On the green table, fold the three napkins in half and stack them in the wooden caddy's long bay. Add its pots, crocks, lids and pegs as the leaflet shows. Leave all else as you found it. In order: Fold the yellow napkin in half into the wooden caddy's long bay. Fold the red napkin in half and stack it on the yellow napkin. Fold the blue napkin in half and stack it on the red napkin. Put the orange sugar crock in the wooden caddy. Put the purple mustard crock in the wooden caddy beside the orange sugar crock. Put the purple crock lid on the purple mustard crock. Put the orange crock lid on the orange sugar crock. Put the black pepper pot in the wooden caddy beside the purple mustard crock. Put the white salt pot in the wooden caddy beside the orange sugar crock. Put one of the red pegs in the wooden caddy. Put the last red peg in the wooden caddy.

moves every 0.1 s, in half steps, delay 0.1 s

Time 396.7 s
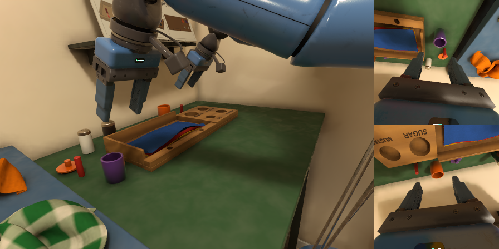C519 R495526437446579529449496414071e600490395 L466524341463590523441497419059e558496301

R491498511505490496500 L493498496502490497500
L499500497
R500498500
R500500500502500501500 L501500498500500500500
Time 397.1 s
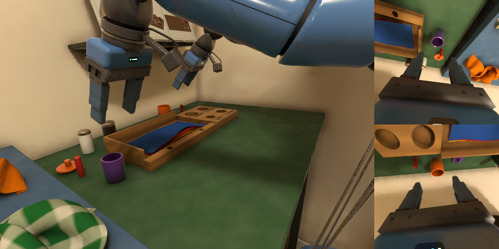C519 R493526440447580528454500411071e599489396 L464524340464591522446500416059e557496302

hold
hold
hold
R500510500e500510500 L500510500e500510500
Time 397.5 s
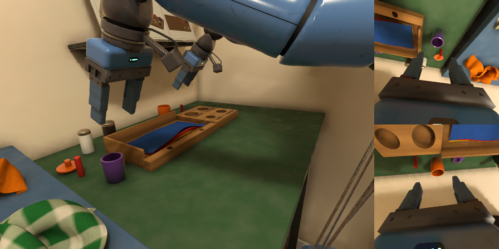C519 R493526440446580528454501411071e599489396 L465524340464591522446500416059e557496302

R501526498e500526500 L500526500e500526500
R501540498e500538500 L502540501e501538498
R500546500e500542500 L500546500e503542499
R500548500e500542500 L500548500e503542499
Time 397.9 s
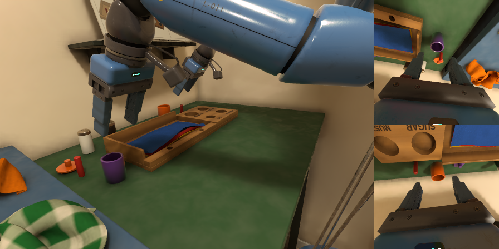C519 R493534440446579528454501411071e599497396 L465532340464591522446500416059e557503301

R500540500e499540502 L500540500e500540500
R500526500e497538501 L500526500e496538502
L500508500
hold
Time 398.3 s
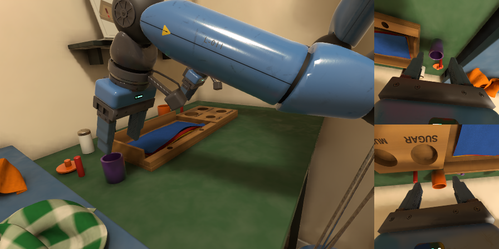C519 R493541440446580528454501411071e599504396 L465538340464591522446500416059e557511302

hold
hold
hold
R494500503 L497504501
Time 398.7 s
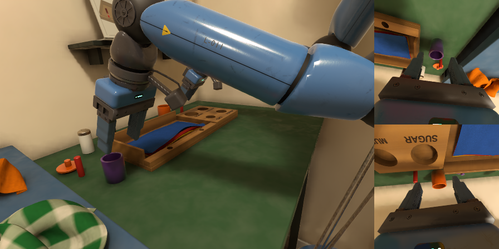C519 R493540440446579528454501411071e599504396 L465538340464591522446500416059e557510302

R487502507 L494508503
R477502512498500499500 L489512507
R468506516 L485516510
R461506520 L482522511
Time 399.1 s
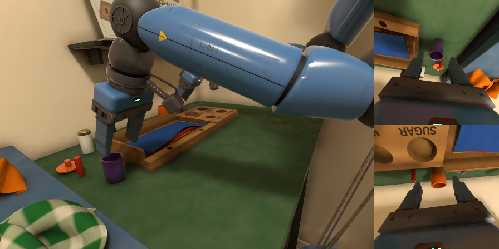C519 R488541442447580528454500411071e594501398 L462541341464591522446500416059e555510302

R461510520 L482524511
R466512520 L486522508
R470516517 L490518506502500501500
R472520514 L493518505
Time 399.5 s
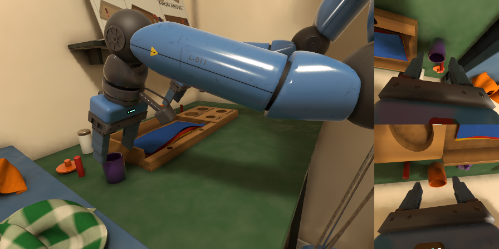C519 R480543446447580528454500411071e587497401 L459546343464591522446500416059e554510303

R475524511 L494516503
R478526511 L495516504
R480524511 L494516506
R483522509 L494518503
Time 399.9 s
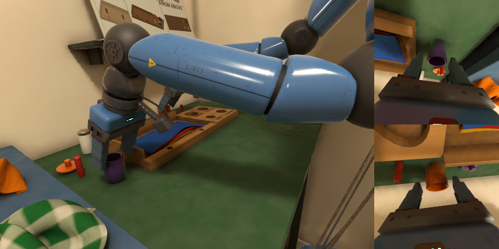C519 R475549449447580528454500411071e581492404 L458549344464591523446500416059e553510303

R487518507 L494518503
R491514504 L494516503
R494510503 L495512504
R495506502 L496508502
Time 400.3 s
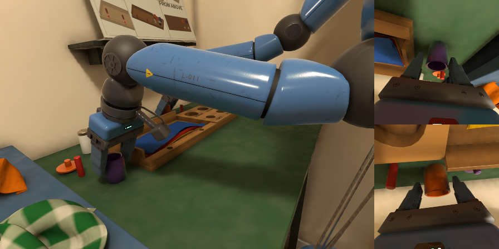C519 R472553450447580528454500411071e576488405 L456553345464591523446500416059e552509304

R497504501 L499506502
hold
L500500500
hold
hold
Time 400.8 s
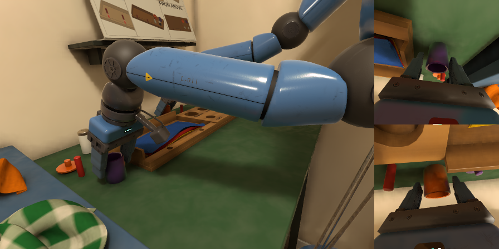C519 R472554450447580528454500411071e575487406 L456555345464591523446500416059e551509304

R500500500500500500485 L500500500500500500489
hold
hold
L500498500
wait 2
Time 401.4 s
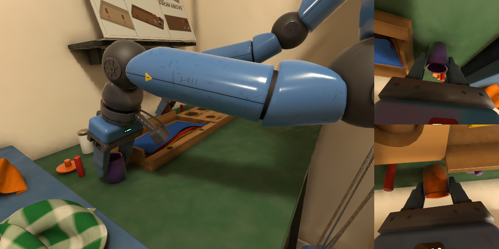C519 R471554451447580528454500411056e575487406 L456554345464591523446500416048e551509304

R500498500500500500490 L500500500500500500488
R500498500500500500490
R502504501498500499490 L500500500
R500502500500500500490
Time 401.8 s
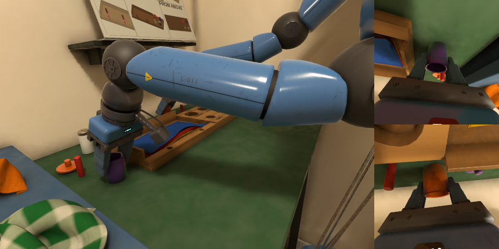C519 R472554450447580527454500411052e575487406 L456554345464591523446500416045e551509304

R500502500500500500490
hold
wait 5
R500500500 L500498500
R502496501 L500494500
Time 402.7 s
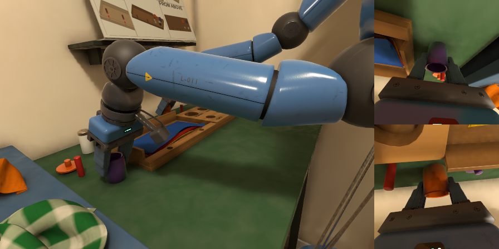C519 R472554450447580527454500411052e575487406 L456554345464591523446500416045e551509304

R503488499 L501488498
R504480500 L503480499
R511470501 L506472497
R517464503 L510464494
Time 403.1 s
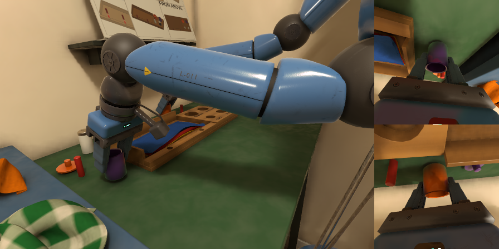C519 R473550451447580527454500411052e578489405 L456550345464591523446500416045e551509304

R523458504 L517460491
R531460502 L524458490500502500500
R536466497 L532460493500504500500
R541476493 L540466495500506500500
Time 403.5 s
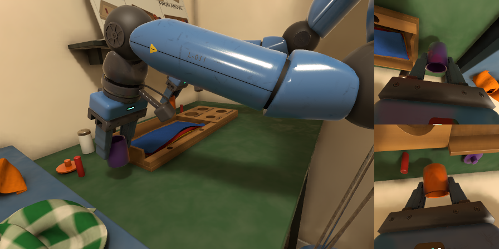C519 R479542451447580527454500411052e584495404 L461542343464590523445500416045e555510303

R544482488 L550472501500508500500
R547488483 L557478509500508500500
R547496478 L555484517500508500500
R546504475 L552490522501508498500
